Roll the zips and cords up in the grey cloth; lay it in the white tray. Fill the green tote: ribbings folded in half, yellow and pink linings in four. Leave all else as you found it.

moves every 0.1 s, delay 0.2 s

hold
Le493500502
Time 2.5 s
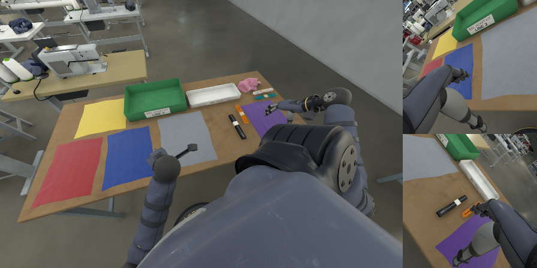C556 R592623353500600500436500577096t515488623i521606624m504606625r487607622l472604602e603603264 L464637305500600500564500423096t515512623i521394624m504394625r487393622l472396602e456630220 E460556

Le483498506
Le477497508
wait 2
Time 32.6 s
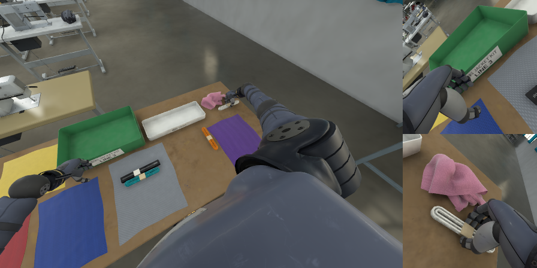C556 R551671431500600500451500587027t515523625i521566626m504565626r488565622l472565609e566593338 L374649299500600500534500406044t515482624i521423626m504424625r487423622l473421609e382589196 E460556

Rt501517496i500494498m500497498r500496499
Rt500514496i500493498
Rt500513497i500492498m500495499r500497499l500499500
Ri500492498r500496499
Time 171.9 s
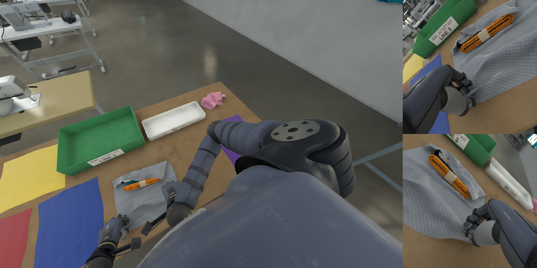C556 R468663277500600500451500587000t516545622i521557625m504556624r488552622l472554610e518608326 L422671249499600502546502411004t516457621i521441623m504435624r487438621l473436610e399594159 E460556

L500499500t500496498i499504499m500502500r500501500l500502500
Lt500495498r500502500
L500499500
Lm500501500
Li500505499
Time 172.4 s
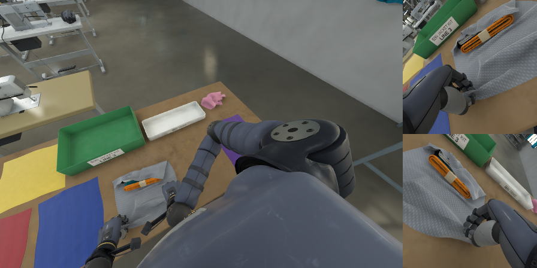C556 R468663277500600500451500587000t516545622i521557625m504556624r488552622l472554610e518608326 L422670249499600502546502411000t516455620i521442624m504438624r487441621l473438610e399594159 E460556

hold
Ll500501500
Lm500501500r500501500
Lt501494498
hold
Li500505498
Lt501494498i500506498m500501500r500501500l500501500
R500498501 L500497500
R499497502 L500493501t501494498
R499494503 L499489502499500499500
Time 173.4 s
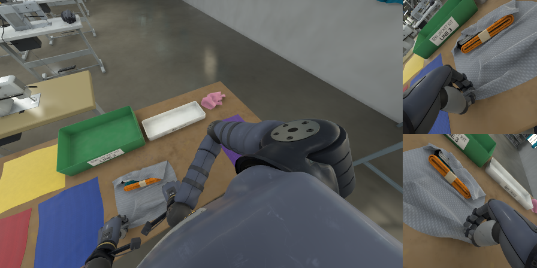C556 R468663278500600500451500587000t516545622i521557625m504556624r488552622l472554610e518608326 L422670249499600502546502411000t516454621i521442624m504439624r487442621l473440609e399594159 E460556

R499492503 L499487503t501494498
R498489505 L498483505m500501500
R497488506500501500500 L498480506499501500500i499507498l500501500
R497487507500502500500 L497479508t501493498r500501500
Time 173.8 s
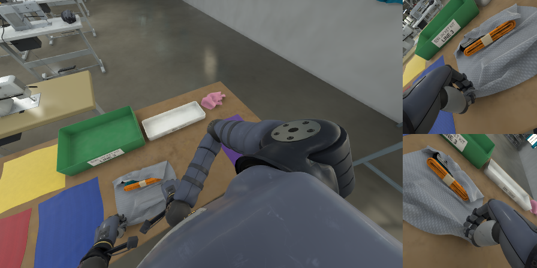C556 R468660279500600500451500587000t516545622i521557625m504556624r488552622l472554610e518607328 L422664250500600501546501411000t516454621i521441624m504440624r487443621l473440609e397592159 E460556

R497486509500502500500 L495479509
R497486510500502500500 L494479511500501500500t501493497i500508498m500501500
R496487510500502500500e498492507 L494480512t501492497r500501500l500501500
R496488510500502500500e498491507 L494481514500501499500m500502500
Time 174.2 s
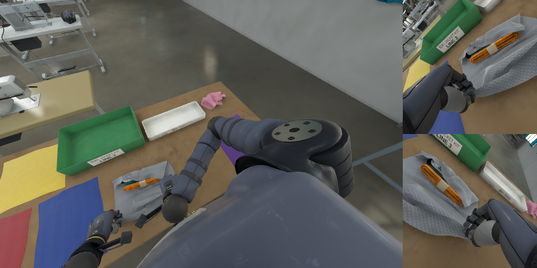C556 R466654283500600500453500588000t516545622i521557625m504556624r488552622l472554610e519605330 L420655254500600500545500411000t516454621i521441625m504440624r487443621l472441609e394590161 E460556

R495488511499502499500e500492507 L493482515500501499500i499509497r500501500l500501500
R495489512499502499500e502493507 L492484516499502500500r500501500l500501500
R495490513499502499500e502493507 L492485517498502500500m500502499r500501500
R495492513498503499500m500497499e503493507 L491486519498501499500t501491496l500501500
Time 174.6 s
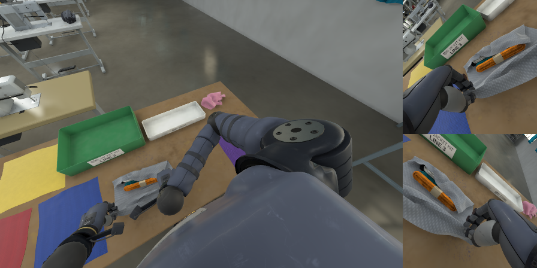C556 R464649287501600499456501590000t516545622i521557625m504556624r488552622l472554610e519601333 L417648260500600499543499410000t515454622i521441625m504441624r487444621l472442609e391590166 E460556

R494493514 L491488520499501499500r500501500
R493494515499502500500 L490490520499502499500
R494495514499502500500i499491497 L490492520498502499500
R494495514499502500500 L490493521499502500500
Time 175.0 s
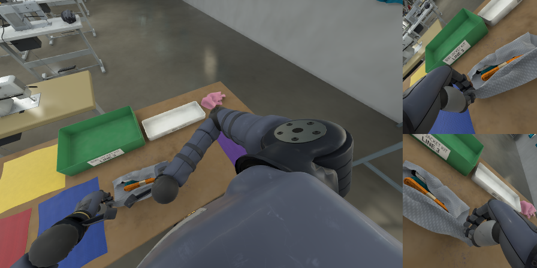C556 R461646294502600496460504591000t516545622i521557625m504555624r488552622l472554610e520598336 L412642269502600497541496409000t515454622i520441625m504442624r487445621l472443609e389592173 E460556

R494496515499502499500 L490494521499502500500
R494497514499502499500 L491495518499502500500
R495498512499502500500 L492497516499502500500e495499515
R497499509499501500500 L493498514
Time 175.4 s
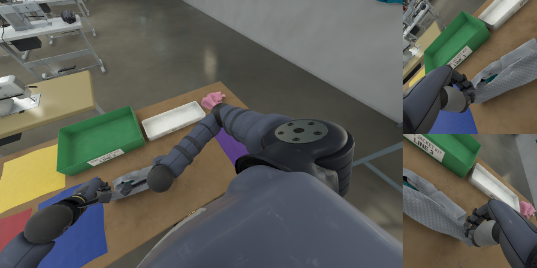C556 R459644299503600495462506592000t516545622i521557625m504555624r488552622l472554610e522596338 L409640277502600495539494408000t515454622i520441625m504442624r487446621l472443609e387594181 E460556

R497499507 L495499511500501499500
R498499505 L496499508
R498500504500501500500 L497499506500501500500
hold
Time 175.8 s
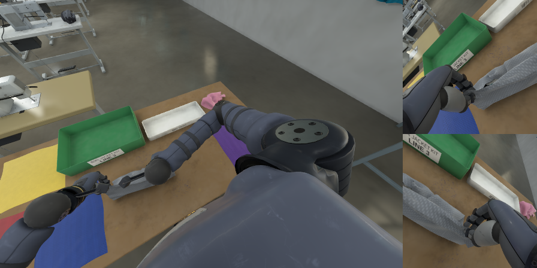C556 R458644303503600494463507593000t516545622i521557625m504555624r488552622l472554610e523594339 L406639282503600494537493407000t515454622i520441625m504442624r487446621l472443609e386594186 E460556

R500500501
hold
hold
hold
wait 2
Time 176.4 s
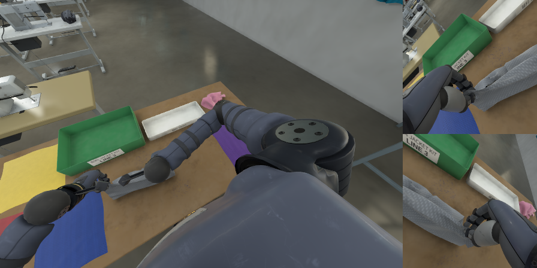C556 R458644303503600494464507593000t516545622i521557625m504555624r488552622l472554610e523594339 L406639283502600494536493407000t515454622i520441625m504442624r487446621l472443609e386594186 E460556

R499500503 L498500503
R497501506e500495504 L496500506
R495501510 L495501511
R494501513499501500500 L494502514499501500500
R494502516 L492503517
R493503518499501500500 L491505519499501500500
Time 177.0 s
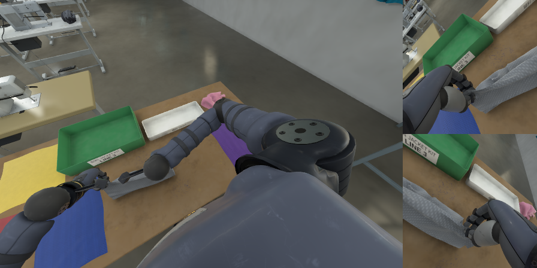C556 R456644306503600494464507593000t516545622i521557625m504555624r488552622l472554610e524592341 L404639286502600494536493407000t515454622i520441625m504442624r487446621l472443609e386595190 E460556

R491504519 L490507521
R491506520499501500500 L490509522499501499500
R492509520499501499500 L491512521
R492511519499501500500e501496503 L492515520499501500500
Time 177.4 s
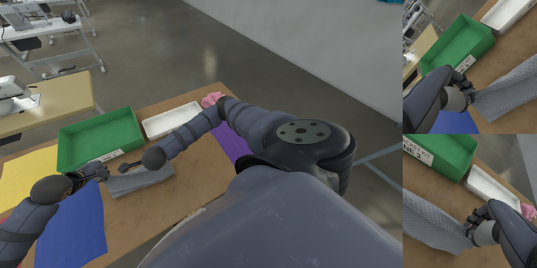C556 R453646314503600492465508593000t516545622i521557625m504555624r488552622l472554610e526591342 L400642294503600492535492407000t515454622i520441625m504442624r487446621l472443609e386597198 E460556

R492514517499501500500 L492517518
R493515516 L493518516
R495517514 L494519514500500500500
R495517512 L495520513
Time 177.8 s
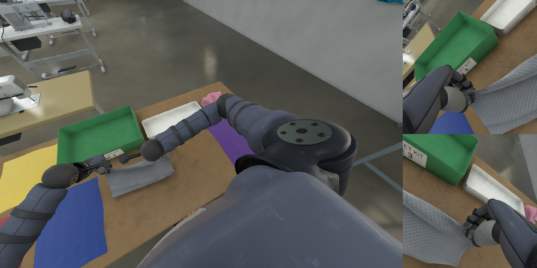C556 R449651322504599490467510594000t516545622i521557625m504555624r488552622l472554610e526590343 L397648302503599490534490406000t515454622i520441625m504442624r487446621l472443609e388599205 E460556

R496516510 L496519511
R497515508 L497517508
R498513506 L497515506
R499511504 L499512504
